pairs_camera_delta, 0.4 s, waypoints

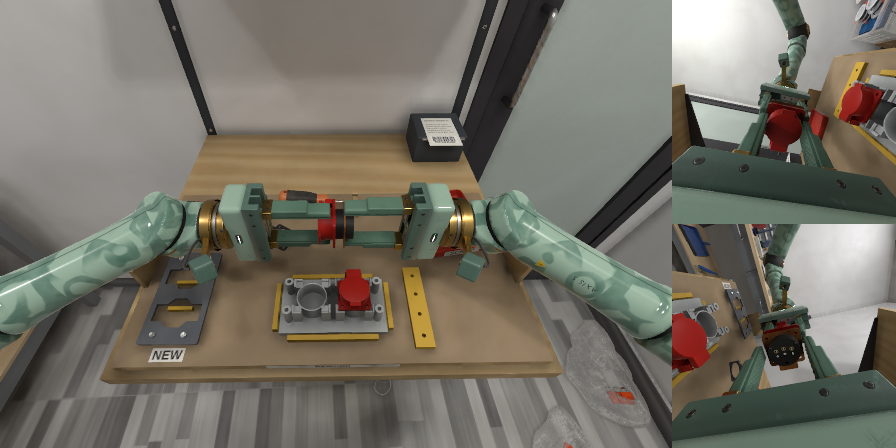R 22 0 420, -100 1 -1, 0 -64 -77, 55. L -20 1 418, 100 -1 2, -1 64 77, 44. Base. Head 0 50. Camera 501, 0 -64 -77

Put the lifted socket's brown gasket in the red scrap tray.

R: position x=-2 y=+0 z=+0 rotation rx=+0.0 ry=-0.1 rz=-0.1 grip=+9 | L: position x=-4 y=+0 z=+1 rotation rx=+0.0 ry=-0.2 rz=-0.1 grip=-10 | base forward=+0 left=+0 turn_left=+0.0
